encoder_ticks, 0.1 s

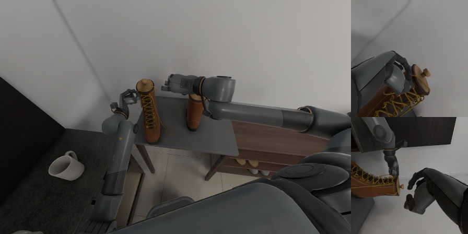R joints 21 83 -33 139 18 -20 12, 542 -120 320, 81 9 -58, 15 92 36, 4, tips 17 32 107, 25 61 109, 6 44 75, -13 40 66. L joints 8 1 -19 104 5 -24 91, 657 36 239, 50 -86 -1, -86 -50 7, 0, tips 17 -40 108, 24 -51 109, 6 -44 66, -13 -41 59. Torso joints 634. Base. Camera 125 -21 630, 62 -17 -76, -27 -96 0
2288,2991,1669,3628,2252,1815,2190,4,17,32,107,25,61,109,6,44,75,-13,40,66,2140,2062,1834,3232,2110,1780,3088,0,17,-40,108,24,-51,109,6,-44,66,-13,-41,59,634,0,0,2048

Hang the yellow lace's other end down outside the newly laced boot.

2290,2990,1668,3629,2252,1814,2190,5,17,32,107,25,61,109,6,44,75,-13,41,67,2137,2089,1824,3240,2097,1786,3126,0,18,-44,106,23,-46,106,6,-44,65,-13,-42,58,634,0,0,2048
